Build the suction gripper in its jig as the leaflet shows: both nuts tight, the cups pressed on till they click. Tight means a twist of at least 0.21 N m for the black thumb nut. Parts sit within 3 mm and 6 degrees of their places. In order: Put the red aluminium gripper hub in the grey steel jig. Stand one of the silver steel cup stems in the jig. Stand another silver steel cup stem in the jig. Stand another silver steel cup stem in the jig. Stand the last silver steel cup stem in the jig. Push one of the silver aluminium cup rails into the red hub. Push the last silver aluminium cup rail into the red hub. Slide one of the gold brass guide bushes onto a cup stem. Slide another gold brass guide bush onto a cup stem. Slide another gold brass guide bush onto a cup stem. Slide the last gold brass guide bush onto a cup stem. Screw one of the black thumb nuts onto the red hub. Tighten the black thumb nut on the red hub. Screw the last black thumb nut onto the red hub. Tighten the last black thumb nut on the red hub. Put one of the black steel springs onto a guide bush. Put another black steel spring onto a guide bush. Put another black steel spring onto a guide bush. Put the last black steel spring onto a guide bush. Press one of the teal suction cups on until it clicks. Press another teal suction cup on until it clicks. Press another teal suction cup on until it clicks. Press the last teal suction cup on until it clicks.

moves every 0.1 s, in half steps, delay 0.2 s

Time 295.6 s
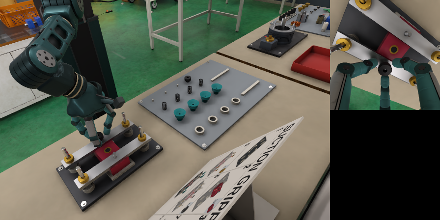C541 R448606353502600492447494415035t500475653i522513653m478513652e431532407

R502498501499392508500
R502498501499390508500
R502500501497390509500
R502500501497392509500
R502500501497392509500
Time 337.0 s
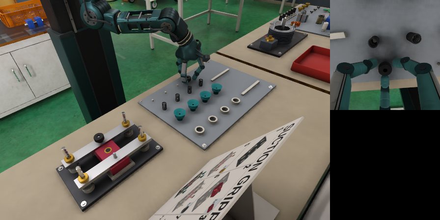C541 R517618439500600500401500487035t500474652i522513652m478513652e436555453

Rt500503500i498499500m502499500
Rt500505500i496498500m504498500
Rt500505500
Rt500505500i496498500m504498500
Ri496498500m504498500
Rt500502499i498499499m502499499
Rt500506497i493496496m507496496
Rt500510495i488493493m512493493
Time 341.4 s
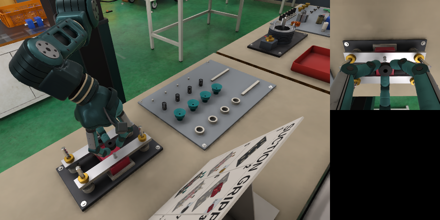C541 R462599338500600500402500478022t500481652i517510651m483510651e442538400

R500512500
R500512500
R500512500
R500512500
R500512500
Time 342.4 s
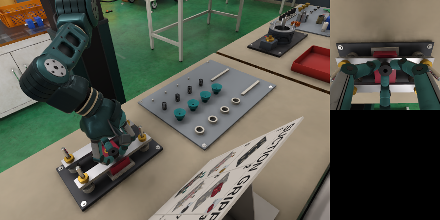C541 R462606338500600500402500478022t500481652i517510651m483510651e442538400

Rt500510496i489492495
R499500502494502498500i490493495m510493495
R497500503484506497500t500509496i491493495m510493495
R497500503482526496500i491493495m509493495
R497500503491558495500i491493496m509494496
R497500501499582491500i491493496m508494496
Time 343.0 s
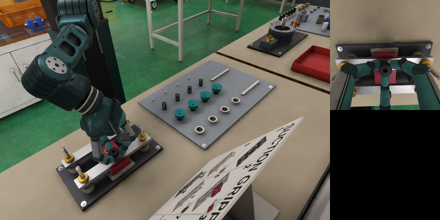C541 R462606338502600492401500483023t500481652i517510651m483510651e441543407

R498500499501588490500t500509496i491493495m508494496
R497500501501588492500i491493495m508494496
R497500501501590492500i492493495m508494496
R499500502501590492500t500509496i492493496m508494497
R499500502501588492500i492494496m508494497
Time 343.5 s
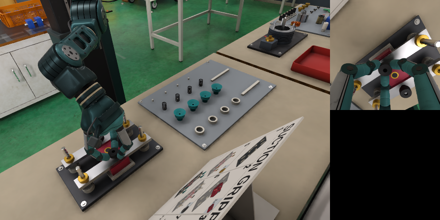C541 R462606338502600490417507556023t500480652i517510651m483510651e442550421

R499500502498568493500i493493496m508494496
R500500500497532497500i493493496m508494496
Ri493493496m508494496
R500500500500502500500i493493496m508494496
Ri493493496m508494496
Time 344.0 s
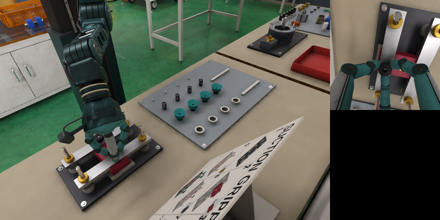C541 R462606338502599489460511591023t500481652i517510651m483510652e444551426

Ri493493496m508494496
Rt500505498i496497498m504497498
Rt500499500i499500500m501500500
R499498502500498500500i501500500m499500500
Rt500498500i501501500m499501500
R500500500501478503500t500498500i502501500m498501500
R500500500500440506500t500498500i502501500m498501500
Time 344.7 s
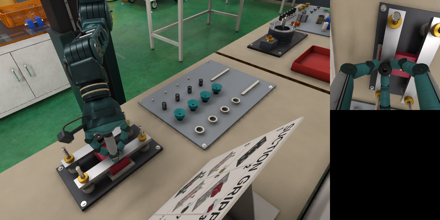C541 R462606339502599490460510591026t500478653i518511652m482510652e444551426

R500500500499412508500i502501500m498501500
R498498499497398509500t500498500m498501500
R499498497497394509500t500498500i501501501
R501500498499392510500i502501501m498501501
R501500498499392510500
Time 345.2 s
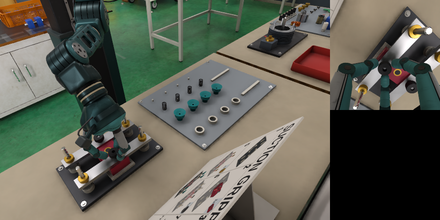C541 R461606339501599490410506544032t500476653i521512652m479512652e441548417

R499498497499390510500
R498498499499390510500
R500500500500392513500
R500500500500392513500
R503498499498392512500
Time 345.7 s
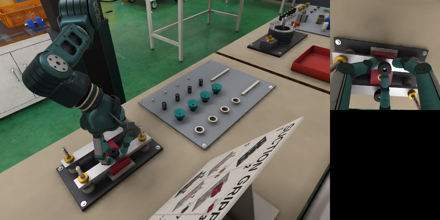C541 R461606339502599489417496445035t500474653i522513652m478513653e443537399

R503498499498392512500
R502498501498392512500
R502498501498392512500
R502500501498392512500
R500500500498392512500
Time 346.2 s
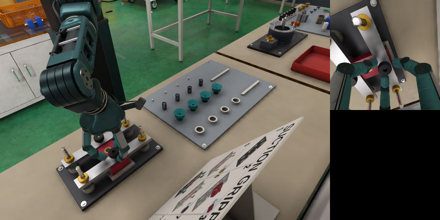C541 R462606338502599489506489401035t500474653i522513652m478513653e451527389

R501500498498392512500
R502500501498392512500
R502500501496392511500
R502502501496392511500
R502500501496390511500
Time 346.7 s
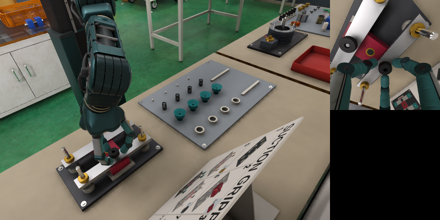C541 R462606339503600491589493454035t500474653i522513652m478513653e457535399

R500500500496392511500
R499502502496392511500
R499502502497392509500
R499500502497392509500
R500500500497394509500
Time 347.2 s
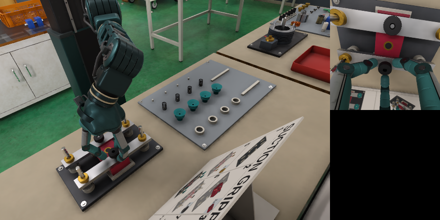C541 R462606339502600491584503554035t500474653i522513652m478513653e452547417

R500500500497400509500
R500500500496408507500
R500500500497442503500
R498500499497478501500
hold
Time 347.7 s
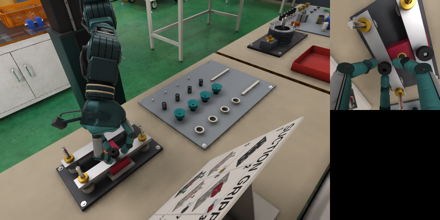C541 R462606339502599490508510599035t500474653i522513652m478513653e446551426

hold
Rt500503500i498499500m503499500
Rt500506500i496498500m505497500
R500500500500502500500
R500500500501508498500t500505500i496498500m504497500
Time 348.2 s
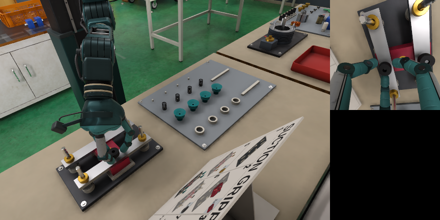C541 R461606339502599490503510599030t500477653i521512652m480512653e446551426

R502500501502540494500t500502499i498499499m503498498
R502500501503576492500t500504498i496498498m506497497
R500502500503596491500i496497498
R500500500503606491500t500506497i495497497m505497497
R500500500503608491500t500506497i494496497m507496497
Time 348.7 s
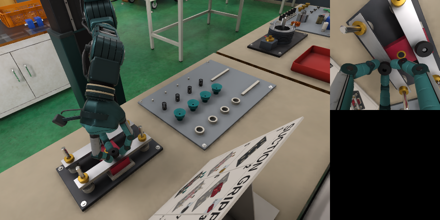C541 R462606339503599490551507586024t500480653i518510652m483510652e449550422

R500500500501608490500t500507497m508495496
R500498500501608490500t500508497i493495497m509495496
R500498500503610491500i491495496m510494495
R500498500504610489500t500508497
R500498500502608488500
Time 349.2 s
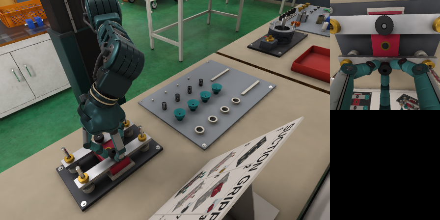C541 R462606339502599489600498500023t500481652i517510651m483510652e456540406

R500498500502608488500
R500498500504608489500
R500498500504608489500
R500498500502608488500
R500498500502608488500
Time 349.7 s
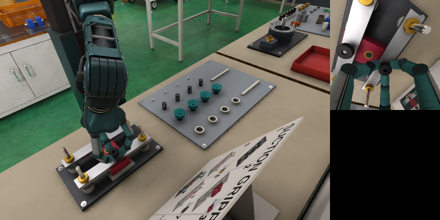C541 R462606339501600490550491414023t500481652i518510652m483510652e455527390

R500498500500608487500
R500498500500608487500
R500498500502608488500
R500500500502608488500
R500500500500608487500i490493495
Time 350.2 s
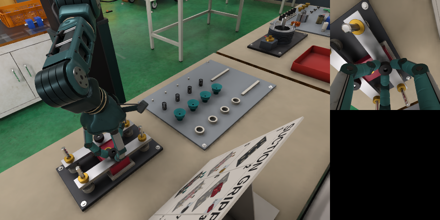C541 R462606339501600490451492413023t500481652i518510652m483510652e446531393

R500498500500608487500
R498498499500610487500
R500500500501610490500
R500500500501608490500
R500500500499608489500
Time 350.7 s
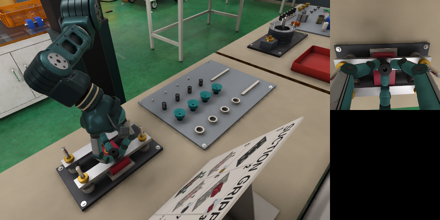C541 R462606339501600491400501499023t500480652i517510652m484509652e441544410

R500500500499608489500i491493495m509495496
R500498500499604489500i491493495
R500498500501598490500t500509496i491493495m508495496
R500498500499578491500i492493495
R500498500497538497500i492493495
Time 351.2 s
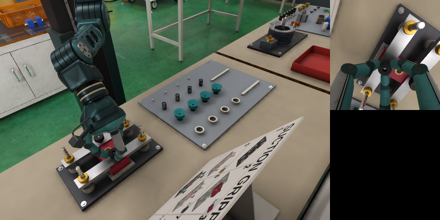C541 R462606339502600491446509584023t500480652i517510652m484509652e443551424

R500498500498510499500t500508497i494494496m507496497
Rt500506497i496495497m505497498
Ri495495497
Ri495495497m505496498
Rt500505498i496496498m504497498
Rt500502499i498498499m502499499
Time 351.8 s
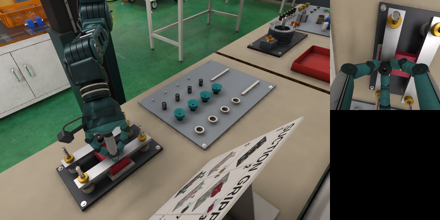C541 R462606339502599490461510591024t500480652i518510652m483510652e444551426

Rt500499500i501500500m499500500
R500500500500498500500t500499500i501501500
R500502500500494500500t500498500i502501500m499501500
R499502502501462504500t500498500i502501500m498501500
R499502502499426508500t500497500i503502500m497502500
R500502500499406510500t500497500i501501500
R499500497499396510500i501501500m498501500
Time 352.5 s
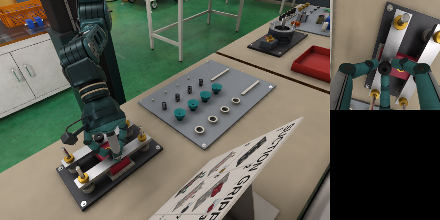C541 R462606339502599490436509576030t500477653i521512652m480511652e443551424

R498500499499392510500
R500500500499392510500m499501500
R501500498499392510500i501500501
R498498499499392510500
R500498500498392512500
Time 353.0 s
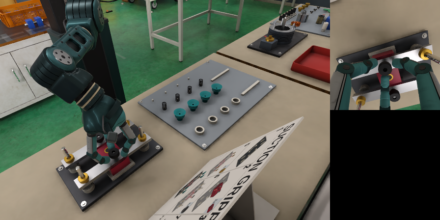C541 R462606339502599489401500485034t500474653i522513652m478513652e441543408

R500500500500390513500
R500500500500392513500
R500498500498392512500
R502498501498392512500
R502498501500392513500
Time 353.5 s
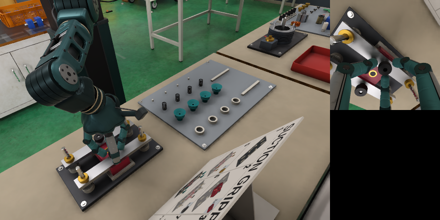C541 R461606339502599489463491408035t500474653i522513653m478513652e446531392

R502500501498392512500
R503500499498392512500
R501500498498392514500
R501500498496392511500
R501500503496390511500
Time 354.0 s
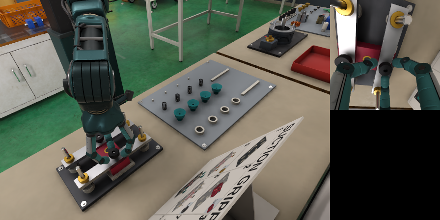C541 R461606338502599490561491421035t500474653i522513653m478513652e455529392

R501500503496392511500
R502500501496392511500
R500502500496392511500
R499502502496392511500
R499500502496392511500
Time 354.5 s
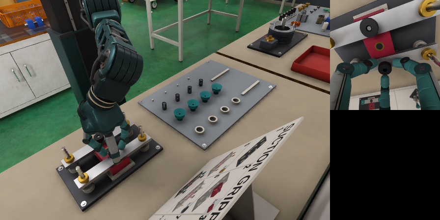C541 R462606338503599490599499513035t500474653i522513653m478513652e456542408

R500500500496392511500
R500500500496392511500
R499502502497396509500
R499502502497402508500
R500500500496420507500
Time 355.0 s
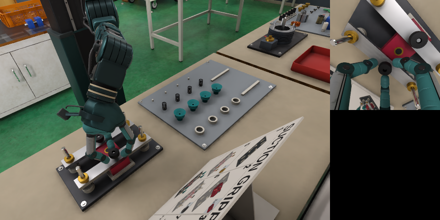C541 R461606339501600491540508591035t500474653i522513653m478513652e449550423

R501498498497458503500
R500500500
hold
hold
Rt500505500i495497500m504498500
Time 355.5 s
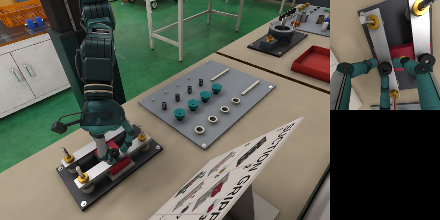C541 R462606338502599490503510599035t500474653i522513653m478513652e446551426

hold
Rt500505500i495497500m504498500
R500500500500508500500t500504500i496498500m504498500
R500502500501540496500t500503499i496497498m503498499
R502502501503576492500t500506497i492495495m507496496
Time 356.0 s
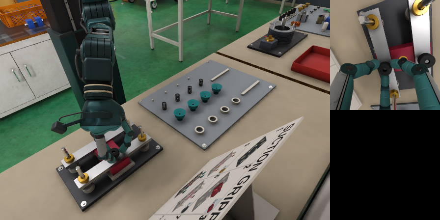C541 R461606339502599490506510599025t500480653i518510653m481511653e446551426

R502502501503596491500i491495495m508495496
R502500501501604490500t500507497m508495496
R502498501501608490500t500507497i490494496m509495496
R500498500504610489500t500508497i490494495m510494495
R501498498504610489500
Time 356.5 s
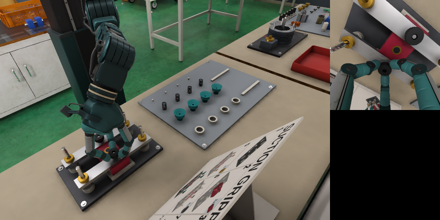C541 R461606339502599489581504558023t500481652i517510652m482510652e452547417

R501498498503610491500t500507497
R501498498504608489500
R501498498502608488500
R501498498502608488500
R501498498504610487500
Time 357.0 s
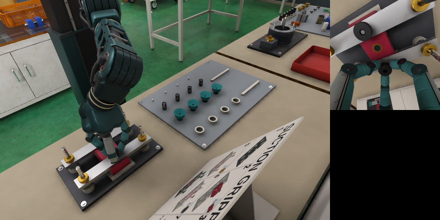C541 R462607339502599489591494460023t500482651i517510652m482510652e457535400

R501498498504610487500
R501498498502608486500
R499498497501610485500
R499498497501610485500
R499498497502610486500
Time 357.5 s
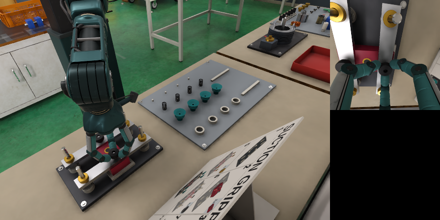C541 R462607339501599490511489401022t500482651i517510653m482510652e452527389

R499498497501610485500i488494494
R498498499500610487500
R498498499500610487500
R498498499499610485500
R498498499498610487500
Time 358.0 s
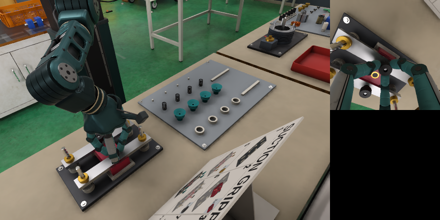C541 R462607339500600491420495440022t500481651i517510653m483510652e443537398

R498498499500610487500
R497498501500610487500
R497498501497610489500
R499498502497610489500i488494494m509496496
R499498502497604489500
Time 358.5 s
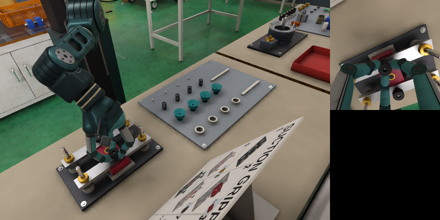C541 R462607338501600491408504540023t500481652i517510653m483510651e442548417

R499498502499598489500
R500498500498578493500
R500496500497540497500
R500496500
Rt500506497i490495495m508496496
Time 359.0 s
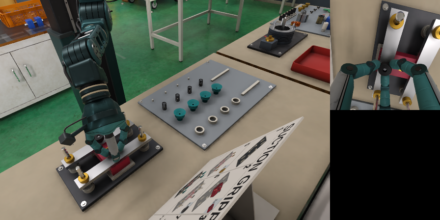C541 R462607339502600490461510591023t500481652i517510652m483510651e444551426

Rt500504498i492496496m506498497
hold
hold
R500496500m507497498
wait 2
R500496500t500503499i496497498m504498498
Rt500501500i499500500m500500499
R500496500500498500500t500499500i501500500m499500500
R500498500500492500500t500498500i501501500m499501500
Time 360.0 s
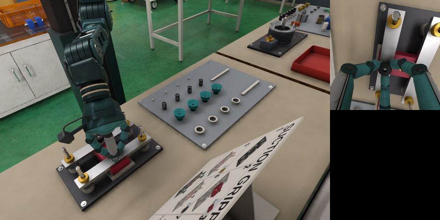C541 R462606338502599490461510591025t500480652i518510653m482511652e444551426

R499500502499460504500t500497500i502501500m498501500
R499502502499424508500t500497500m498501500
R498502499499404510500t500497500i503502500m498501500
R499500497499394510500
R500500500499392510500t500498500
